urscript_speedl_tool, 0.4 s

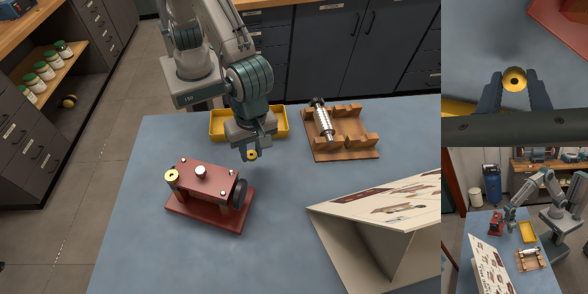R 18 488 363, -1 100 -1, -95 -1 -32, 29. Camera 548, -10 77 63, 99 12 0

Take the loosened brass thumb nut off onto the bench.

speedl(in_tool([-0.008, -0.006, 0.044, 0.00, 0.00, 0.22]), a=5)
rq_move(211)
